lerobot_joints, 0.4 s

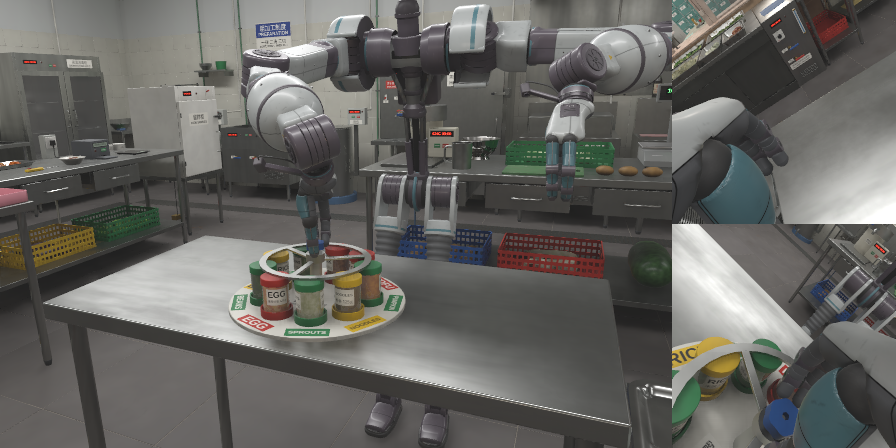R joints 96 8 -105 53 112 -106 -153, 722 -21 132, 0 2 -100, -96 -29 0, 50, tips 21 23 153, 29 93 154, 6 93 154. L joints 62 87 -58 123 57 -54 45, 578 441 247, 0 0 -100, -100 0 0, 75, tips 21 -11 153, 30 -105 155, 6 -106 155. Torso joints 538. Base. Camera 1666 423 445, -89 -37 -25, -38 92 -3
{"right_j1.pos": 96.4, "right_j2.pos": 8.2, "right_j3.pos": -104.7, "right_j4.pos": 52.8, "right_j5.pos": 111.7, "right_j6.pos": -105.5, "right_j7.pos": -152.7, "right_grip.pos": 42, "right_thumb_x.pos": 21.0, "right_thumb_y.pos": 22.8, "right_thumb_z.pos": 153.4, "right_index_x.pos": 29.4, "right_index_y.pos": 93.0, "right_index_z.pos": 154.5, "right_middle_x.pos": 6.2, "right_middle_y.pos": 93.3, "right_middle_z.pos": 154.2, "left_j1.pos": 61.7, "left_j2.pos": 86.7, "left_j3.pos": -57.6, "left_j4.pos": 122.6, "left_j5.pos": 57.3, "left_j6.pos": -54.4, "left_j7.pos": 45.3, "left_grip.pos": 63, "left_thumb_x.pos": 20.9, "left_thumb_y.pos": -10.6, "left_thumb_z.pos": 153.5, "left_index_x.pos": 29.6, "left_index_y.pos": -105.4, "left_index_z.pos": 154.7, "left_middle_x.pos": 5.7, "left_middle_y.pos": -105.7, "left_middle_z.pos": 154.7, "t1.pos": 537.9, "forward.pos": 0.0, "left.pos": 0.0, "turn_left.pos": 0.0}

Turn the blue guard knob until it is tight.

{"right_j1.pos": 97.0, "right_j2.pos": 7.6, "right_j3.pos": -105.7, "right_j4.pos": 53.6, "right_j5.pos": 109.1, "right_j6.pos": -106.4, "right_j7.pos": -155.9, "right_grip.pos": 42, "right_thumb_x.pos": 21.1, "right_thumb_y.pos": 22.2, "right_thumb_z.pos": 153.4, "right_index_x.pos": 29.4, "right_index_y.pos": 93.8, "right_index_z.pos": 154.4, "right_middle_x.pos": 6.2, "right_middle_y.pos": 93.3, "right_middle_z.pos": 154.2, "left_j1.pos": 61.7, "left_j2.pos": 86.8, "left_j3.pos": -57.5, "left_j4.pos": 122.7, "left_j5.pos": 57.3, "left_j6.pos": -54.3, "left_j7.pos": 45.3, "left_grip.pos": 63, "left_thumb_x.pos": 21.0, "left_thumb_y.pos": -10.3, "left_thumb_z.pos": 153.4, "left_index_x.pos": 29.6, "left_index_y.pos": -105.6, "left_index_z.pos": 154.7, "left_middle_x.pos": 5.7, "left_middle_y.pos": -105.9, "left_middle_z.pos": 154.7, "t1.pos": 538.0, "forward.pos": 0.0, "left.pos": -0.1, "turn_left.pos": 0.0}
